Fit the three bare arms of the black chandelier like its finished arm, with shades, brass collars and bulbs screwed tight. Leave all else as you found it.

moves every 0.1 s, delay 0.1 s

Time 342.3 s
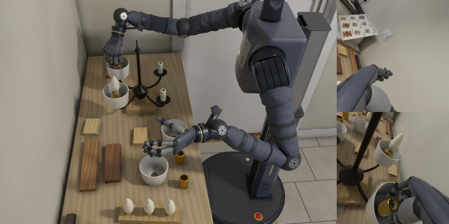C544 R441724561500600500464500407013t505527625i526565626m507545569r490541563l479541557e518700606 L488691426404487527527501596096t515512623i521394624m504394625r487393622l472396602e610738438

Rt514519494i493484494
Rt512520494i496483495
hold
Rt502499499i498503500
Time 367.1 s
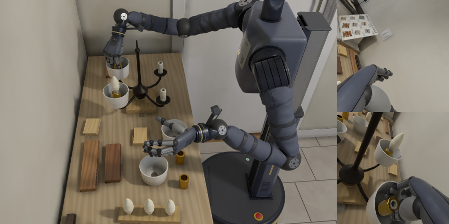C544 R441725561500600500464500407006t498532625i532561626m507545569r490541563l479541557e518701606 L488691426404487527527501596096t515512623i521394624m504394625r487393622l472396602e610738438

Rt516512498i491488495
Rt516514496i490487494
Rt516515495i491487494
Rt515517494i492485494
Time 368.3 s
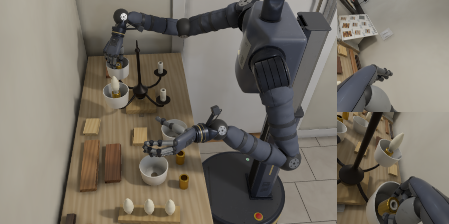C544 R441725561500600500464500407023t516521625i514573626m507545569r490541563l479541557e518701606 L488691426404487527527501596096t515512623i521394624m504394625r487393622l472396602e610738438

Rt481507500i518493500
Rt485510500i513491500
R500500500t496512499i504489499
Rt508515499i495485497
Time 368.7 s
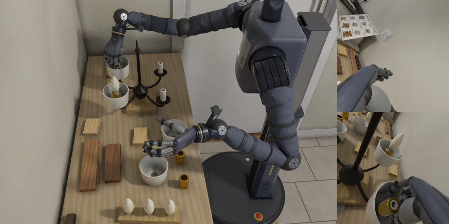C544 R441725561500600500464500407013t496527625i534566626m507545569r490541563l479541557e518701606 L488691426404487527527501596096t515512623i521394624m504394625r487393622l472396602e610738438

Rt514518498i491483495
Rt516512500i492487496
Rt515511499i491488495
Rt516511498
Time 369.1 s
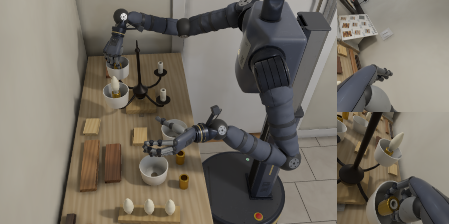C544 R441725561500600500464500407007t500531625i532561625m507545569r490541563l479541557e518701606 L488691426404487527527501596096t515512623i521394624m504394625r487393622l472396602e610738438

Rt516513497i491487494
Rt516515496i491487494
Rt516516495i491486494
Rt515518494i492485494
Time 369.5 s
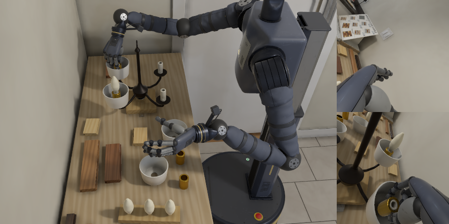C544 R441725561500600500464500407014t506526625i525565625m507545569r490541563l479541557e518701606 L488691426404487527527501596096t515512623i521394624m504394625r487393622l472396602e610738438

Rt513519494i494483495
Rt511520494
Rt504500499i497501500
Rt501497499i498504500
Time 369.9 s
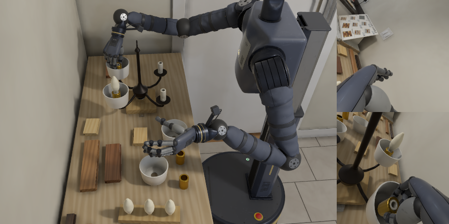C544 R441725561500600500464500407017t516525625i515568626m507545569r490541563l479541557e518701606 L488691426404487527527501596096t515512623i521394624m504394625r487393622l472396602e610738438

Rt501496500i499505500
Rt496497500i503503500
Rt488500500i511500500
Rt481506500i517494500
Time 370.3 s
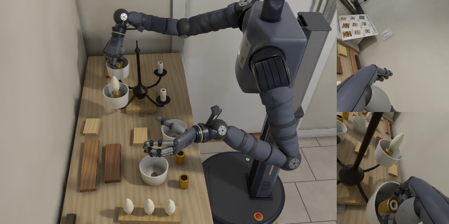C544 R441725561500600500464500407024t515520625i516573626m507545569r490541563l479541557e518701606 L488691426404487527527501596096t515512623i521394624m504394625r487393622l472396602e610738438

Rt482509500i516491500
Rt491511500i508490500
Rt503514500i498488498
Rt512517499i491484495
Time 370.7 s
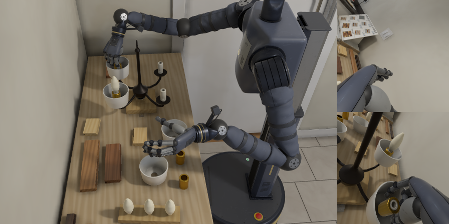C544 R441725561500600500464500407010t496529625i534563626m507545569r490541563l479541557e518701606 L488691426404487527527501596096t515512623i521394624m504394625r487393622l472396602e610738438

Rt515518498i491484494
Rt516512499i492487495
R500500499t516511499
Rt516512498i491487495
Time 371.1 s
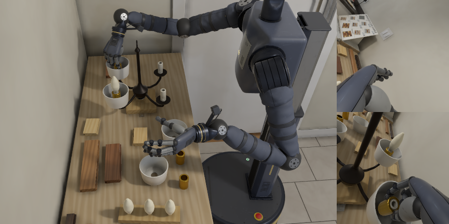C544 R441725561500600500464500407008t500531625i531561626m507545569r490541563l479541557e518701606 L488691426404487527527501596096t515512623i521394624m504394625r487393622l472396602e610738438

Rt516514496i491487494
Rt517515495i491486494
Rt516517495i492485494
Rt516518494i493484494
